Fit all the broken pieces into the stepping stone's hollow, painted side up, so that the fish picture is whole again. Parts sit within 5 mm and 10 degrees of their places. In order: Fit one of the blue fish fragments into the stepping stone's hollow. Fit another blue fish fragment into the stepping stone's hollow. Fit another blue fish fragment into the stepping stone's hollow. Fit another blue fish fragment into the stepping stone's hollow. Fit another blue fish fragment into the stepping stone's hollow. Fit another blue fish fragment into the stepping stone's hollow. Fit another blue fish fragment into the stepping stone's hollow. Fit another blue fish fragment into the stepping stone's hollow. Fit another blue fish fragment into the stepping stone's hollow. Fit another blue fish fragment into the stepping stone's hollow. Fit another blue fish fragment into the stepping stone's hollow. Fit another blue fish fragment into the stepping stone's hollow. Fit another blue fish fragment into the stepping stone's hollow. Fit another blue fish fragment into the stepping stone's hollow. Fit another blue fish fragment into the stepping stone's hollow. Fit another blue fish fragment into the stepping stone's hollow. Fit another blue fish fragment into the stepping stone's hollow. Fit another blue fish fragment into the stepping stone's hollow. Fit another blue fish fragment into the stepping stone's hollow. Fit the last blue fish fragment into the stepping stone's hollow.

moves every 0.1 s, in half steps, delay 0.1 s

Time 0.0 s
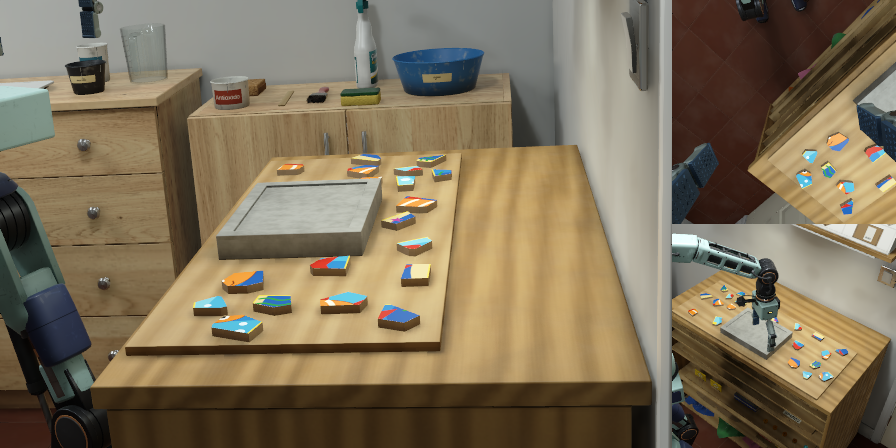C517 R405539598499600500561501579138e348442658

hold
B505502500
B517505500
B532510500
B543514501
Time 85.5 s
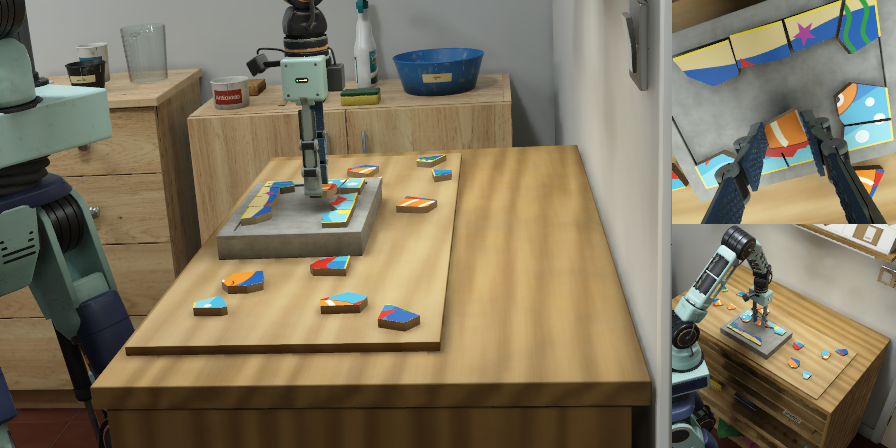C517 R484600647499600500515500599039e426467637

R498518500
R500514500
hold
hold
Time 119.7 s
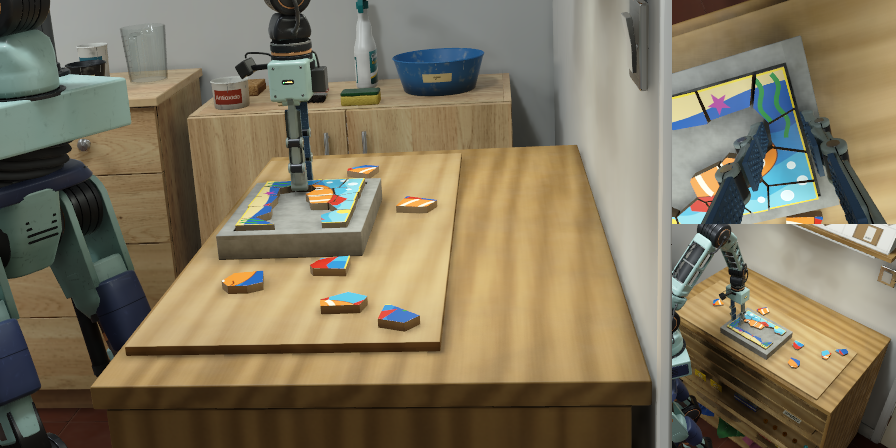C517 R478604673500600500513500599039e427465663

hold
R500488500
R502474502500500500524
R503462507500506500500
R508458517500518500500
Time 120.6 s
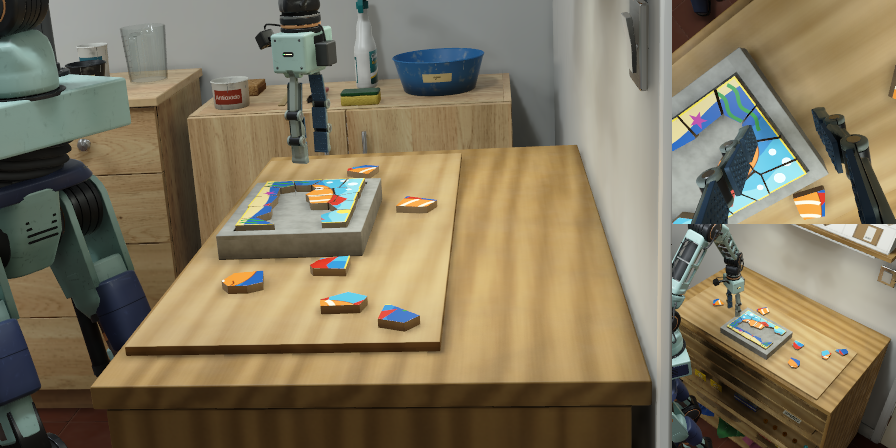C517 R483595683500600500551500586063e424461670

R542500587500594500500
R542502587500594500500e525524568
R542504585500594500500e523526568
R541508583500594500500e520530572
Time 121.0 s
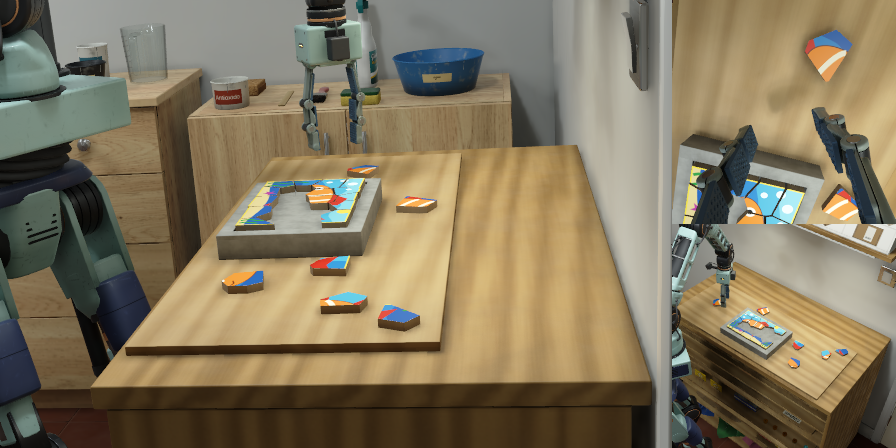C517 R492596703499600500595501533063e430465686

R539518580498588498500e522536570
R535528570498576498500e522540562
R524524546500552498500
R513516524500528498500
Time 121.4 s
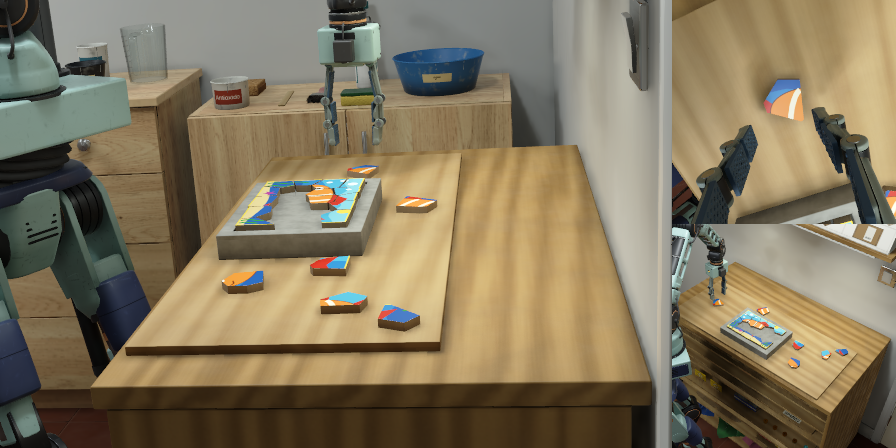C517 R501600719499600499596500472063e435473701

R503508508500512498500
R500502502
hold
hold
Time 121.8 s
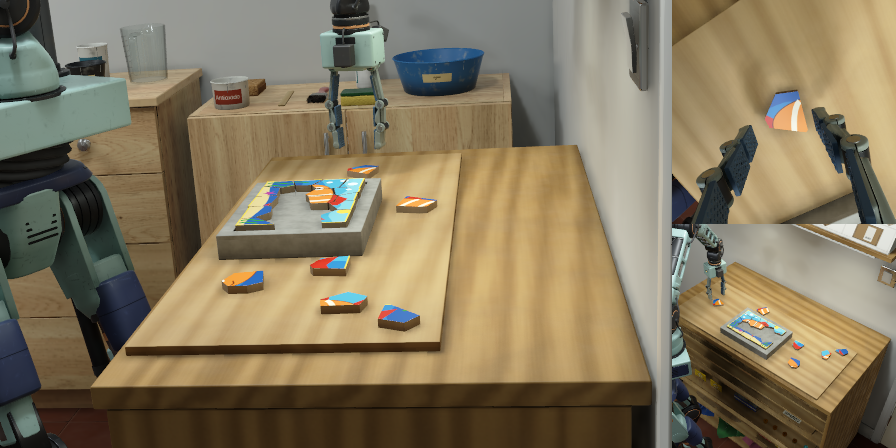C517 R501601721500600499593500463063e437476705

hold
R500514500
R500528500
R500536500
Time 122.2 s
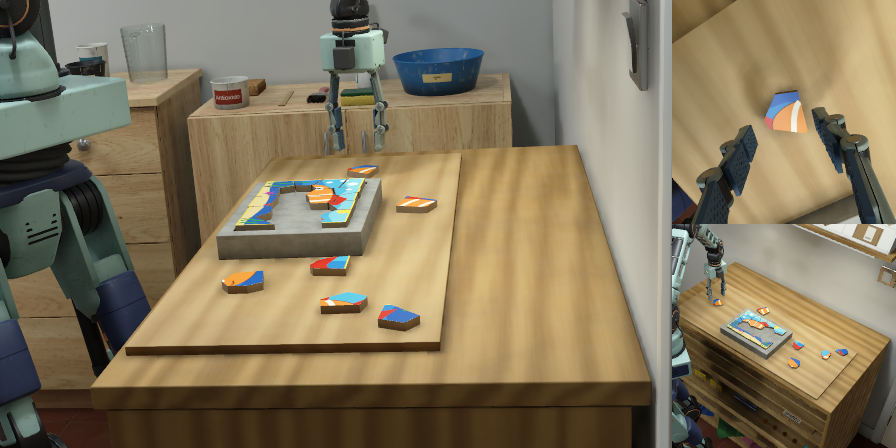C517 R501603721500600499593500464063e437476705

R500538500
R500530500
R500522500
R500514500
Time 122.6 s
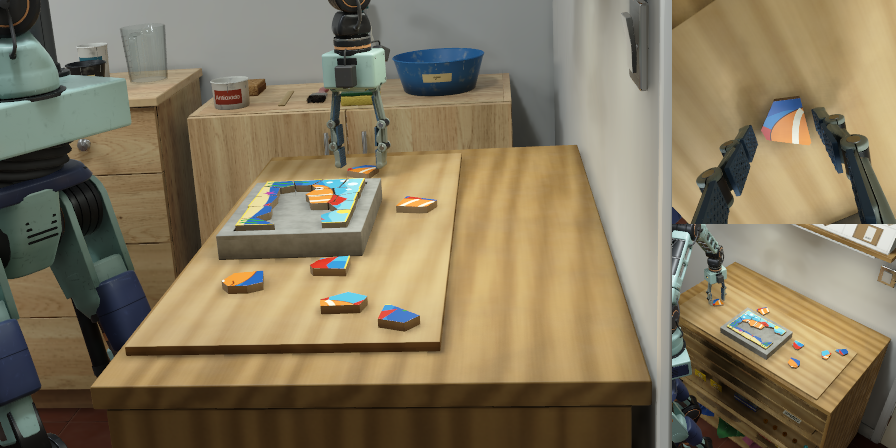C517 R501611721500600499593500464063e440481706

hold
R500502500
R500500500500500500460
R500500500500500500460
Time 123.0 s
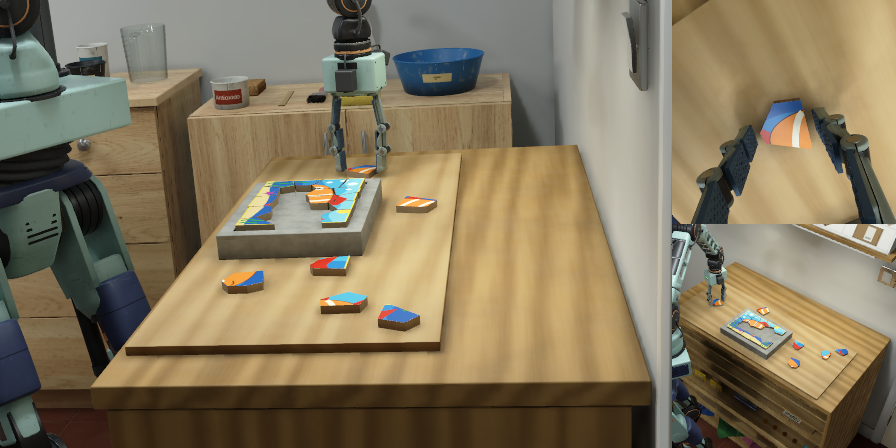C517 R502612721500600499593500464063e441482706

R500500500500500500460
R500500500500500500460
R500500500500500500490
R500500500500500500490
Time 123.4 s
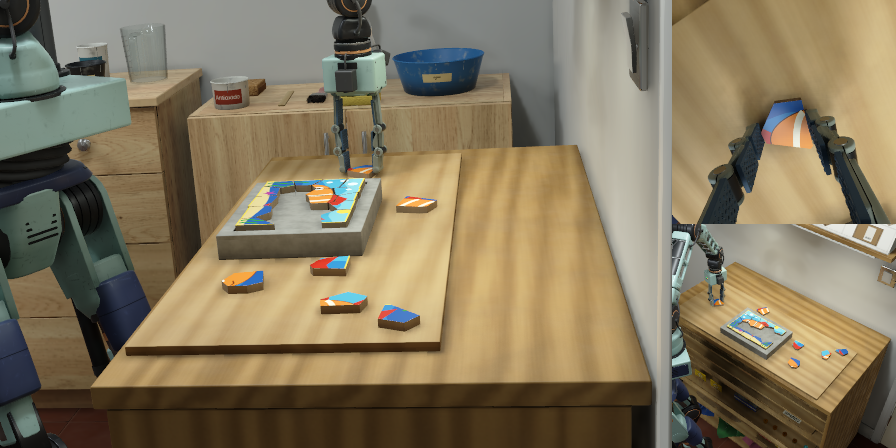C517 R502612721500600499593500464048e441482706

R500500500500500500490
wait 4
R500490500
R498474498500498500500
R494446483500488500500
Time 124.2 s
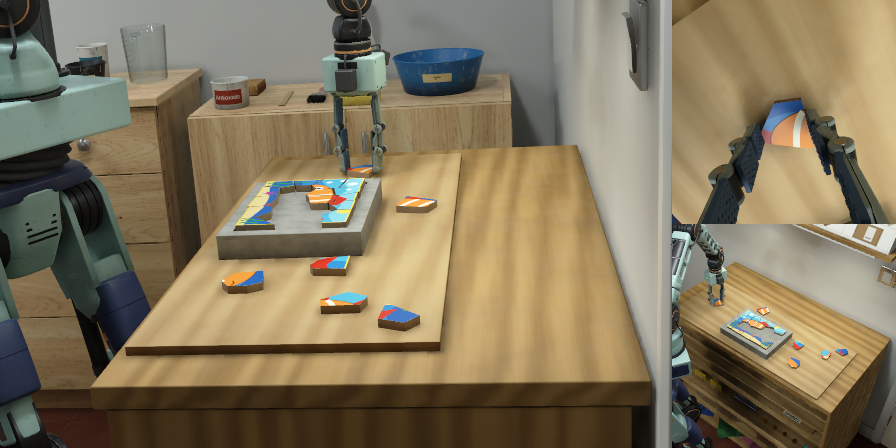C517 R502611721500600499593500464047e440481706

R489426462500474500500
R478430428502450502500
R470448399502430502500
R465472380500420502500
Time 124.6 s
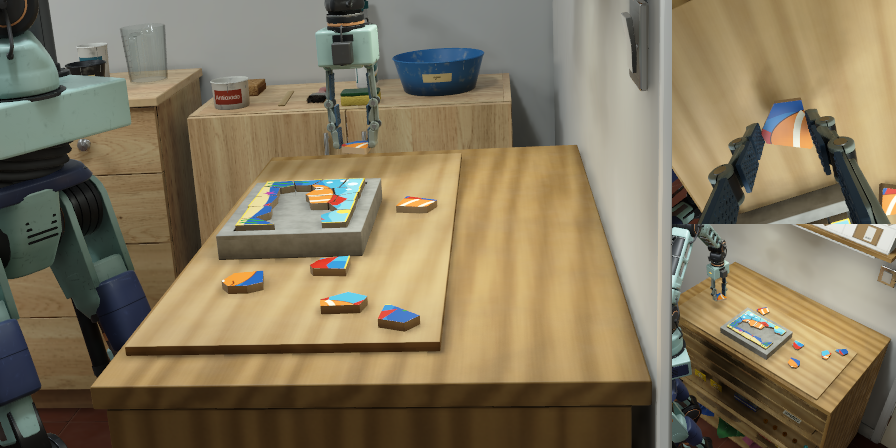C517 R499598712501600499599499484047e434471698

R461490375500416502500
R463500380500414502500
R463500376500412500500
R463500376500414500500
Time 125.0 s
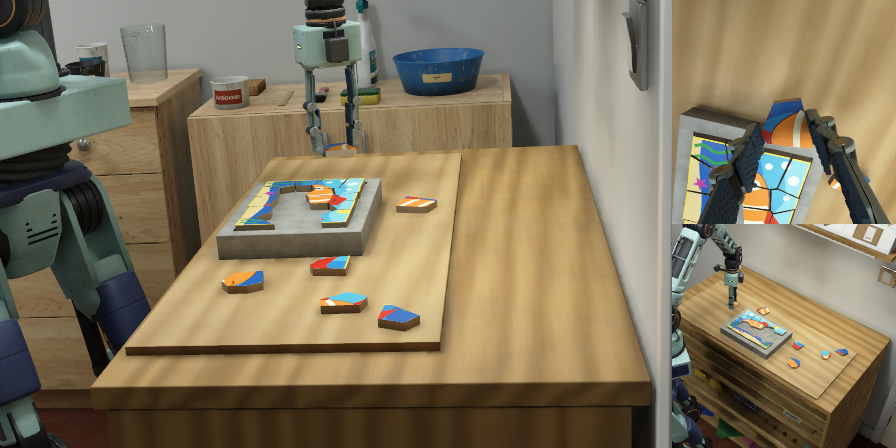C517 R491595686500600500589500546047e429464678

R463498378500414500500
R461502375500412500500
R463506378500414500500
R464514384498420500500
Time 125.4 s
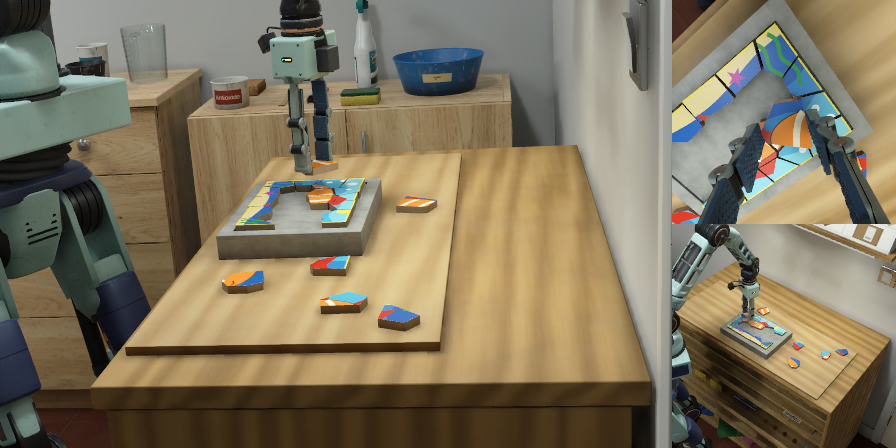C517 R482595659500600500543500590047e422462660

R468518398498430500500
R479516432498452500500
R491508466500476500500
R496504487498488502500
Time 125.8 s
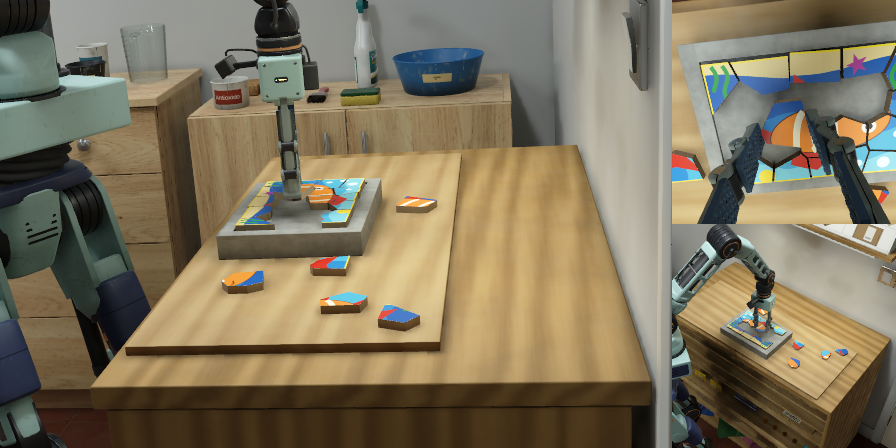C517 R475598637500600500494500600047e416464645

hold
hold
R500506500
R498514498
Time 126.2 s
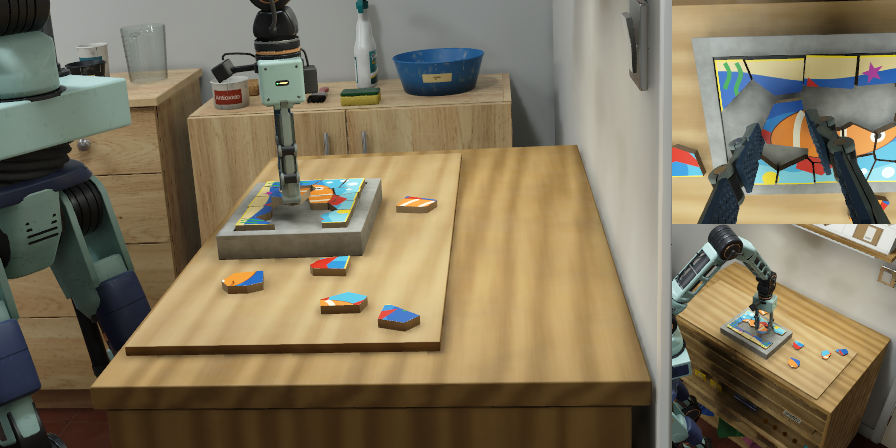C517 R475598635499600499488501599047e416465644

R500520500
R500522500
R500520500
R500514500
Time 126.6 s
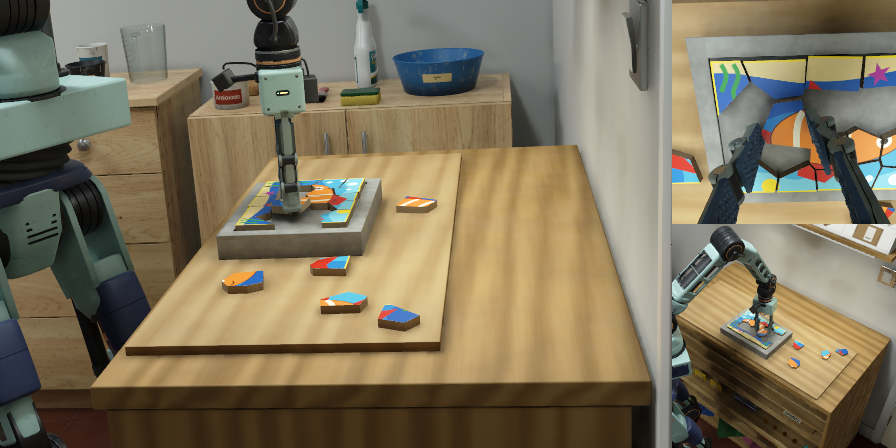C517 R475602635499600499489501599047e418467643

hold
hold
hold
R500500500500500500510
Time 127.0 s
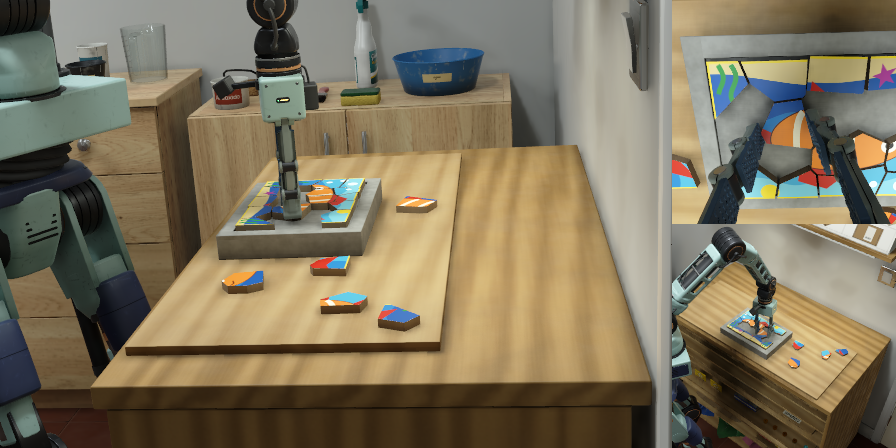C517 R475604635500600499488501599047e419468643

R500500500500500500508
hold
hold
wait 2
R500488500
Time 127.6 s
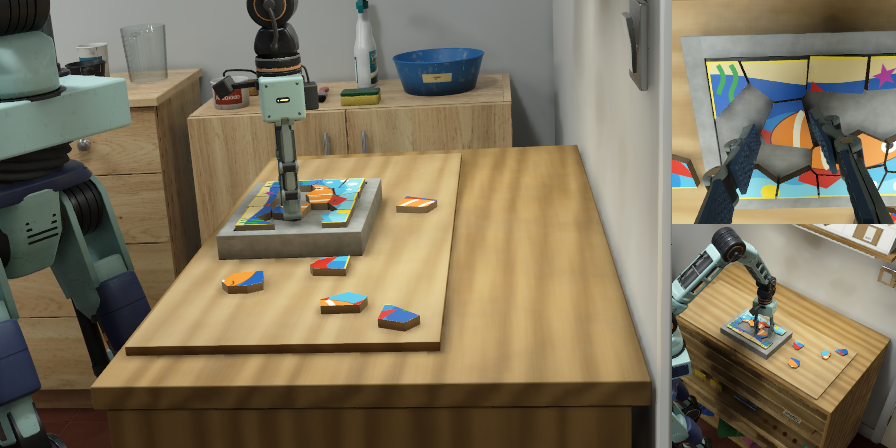C517 R475604635500600499488501599056e419468643

R500476498500500500511
R503462490500494500500
R509458477500484500500
R520472444502464500500e480512459
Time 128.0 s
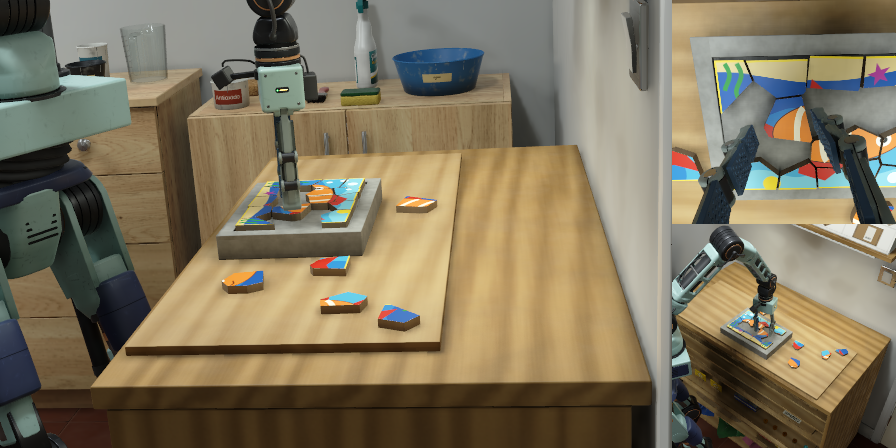C517 R475599634500600499487501599065e416465643

R533490412502442500500e489538434
R540504389500430500500e497556425
R543508383500424498500e501568423
R540518389500426498500
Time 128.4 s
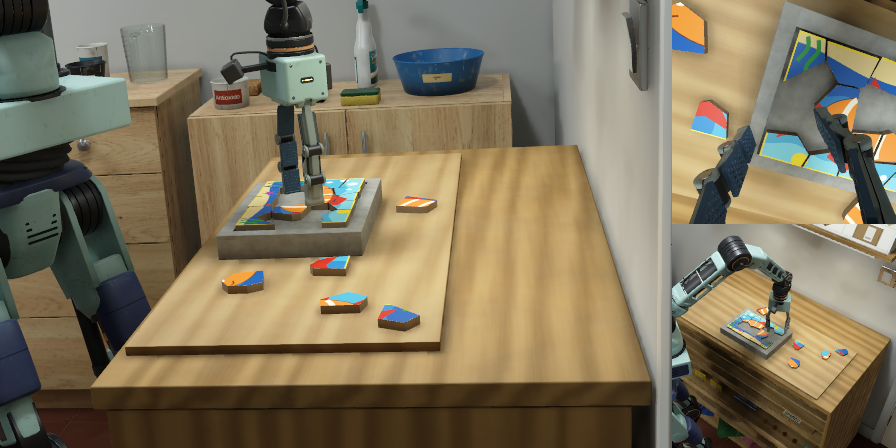C517 R481596617499600500450500587067e414472631

R535528398498434498500
R523524435498456498500
R513514465498476498500
R506506487496490497500
